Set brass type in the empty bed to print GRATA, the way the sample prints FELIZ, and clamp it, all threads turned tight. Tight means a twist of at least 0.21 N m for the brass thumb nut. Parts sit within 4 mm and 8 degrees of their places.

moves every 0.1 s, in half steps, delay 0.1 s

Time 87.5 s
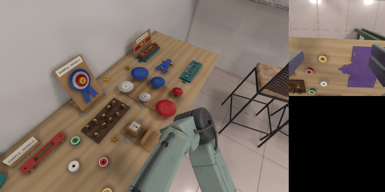C552 R492629236500600500448500415120e542605302

hold
B501498500
B504495500
B509489500
B514483500
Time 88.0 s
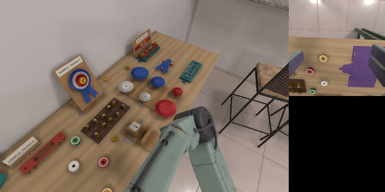C552 R492629237500600500448500415120e542605303

B518477500
B521472499
B524468499
B528465499
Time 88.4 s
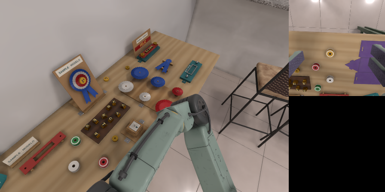C552 R491629250500600500447500415120e541605314

B531462500
B532459500
B533457500
B533457499
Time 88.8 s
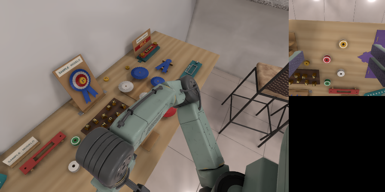C552 R488630271500600500447500415120e538605334

B534457499
B534456499
B533458499
B530461499
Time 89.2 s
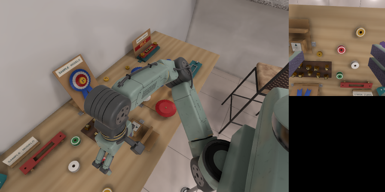C552 R486630295500600500447500415120e536605358

B528464500
B525468500
B522472500
B519476500
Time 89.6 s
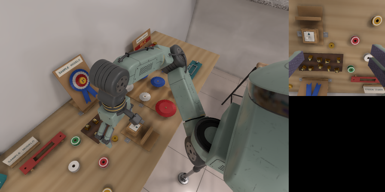C552 R484629314500600500447500415120e534605377

B515481500
B510487499
B505493499
hold
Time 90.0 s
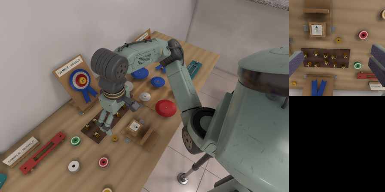C552 R483630323500600500447500415120e533605388

hold
hold
hold
hold
R498500506500492500460
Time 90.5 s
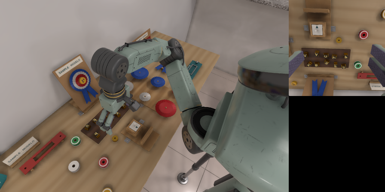C552 R483629323500600500447500415120e533605388

R497500514500482500460
R492504529500464500460e511510509
R487512542500448500460e530504512
R483522558500428500460e543504516
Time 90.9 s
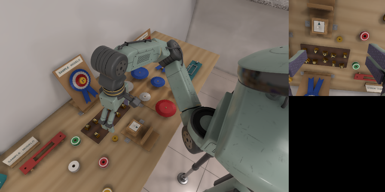C552 R482630326500600500459500409108e534607390

R479534572500410500460e544514520
R477546582500398500460e523552529
R475556587500390500460e499592534
R474566591500388500460e498602532
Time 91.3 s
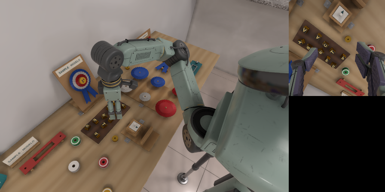C552 R478636340500600500519500402072e541612394

R474570589502388501463e512582524
R476568585502392501500e523560518
R476564579502398501500e531534513
R477564573501406503500e545496507
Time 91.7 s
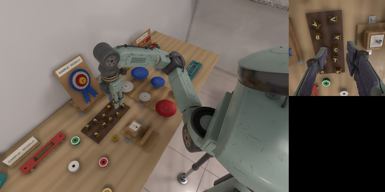C552 R473650359501600499583499445036e543630400

R482562566501414503500e551464502
R485554552502434501500e539464499
R489548537502452501500e524480499
R493536523501470503500e513490499
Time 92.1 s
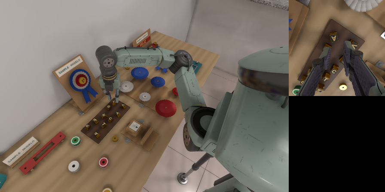C552 R469663372501600500600499502026e551627400

R497522512499486502500e512488498
R498512504e507490499
hold
hold
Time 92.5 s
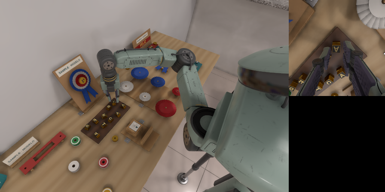C552 R468669376500600500599500516026e553625400

hold
R501504498
R499512497
R498520499
R500524500
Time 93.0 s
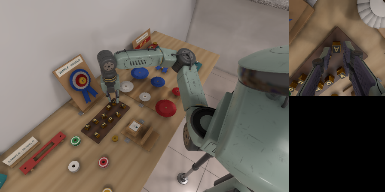C552 R468670375500600500599500516026e553625400

R500520500
R500516500
hold
hold
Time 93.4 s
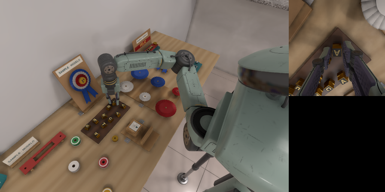C552 R468674375500600500599500516026e553628401

hold
R500500500500500500487
hold
hold
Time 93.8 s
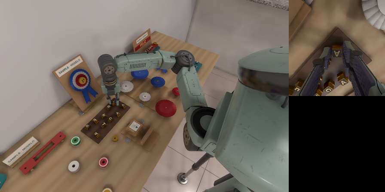C552 R468675375500600500599500516022e554628401

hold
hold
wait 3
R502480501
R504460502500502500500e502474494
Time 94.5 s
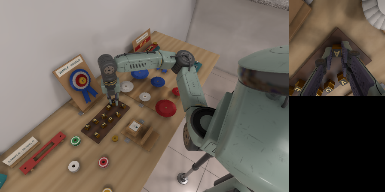C552 R468675375500600500599500516018e554628401

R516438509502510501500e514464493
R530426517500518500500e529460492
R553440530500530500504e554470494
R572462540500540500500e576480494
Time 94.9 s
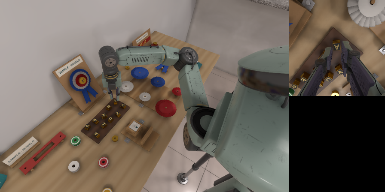C552 R471663377500600500600500509018e557622400

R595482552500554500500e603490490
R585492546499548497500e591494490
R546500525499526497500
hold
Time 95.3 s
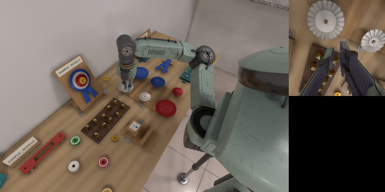C552 R488658387499600500597501476013e575619398

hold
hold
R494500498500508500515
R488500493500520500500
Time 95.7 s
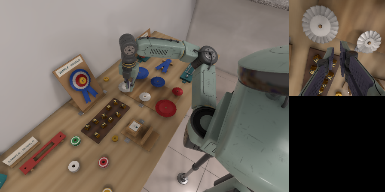C552 R490658387500600500596500473013e576619398

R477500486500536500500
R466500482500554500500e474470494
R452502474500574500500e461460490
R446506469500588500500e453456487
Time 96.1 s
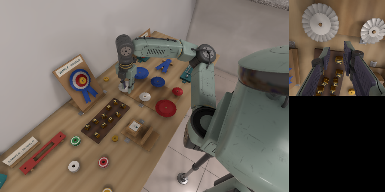C552 R485658385500600500587500450028e573615397

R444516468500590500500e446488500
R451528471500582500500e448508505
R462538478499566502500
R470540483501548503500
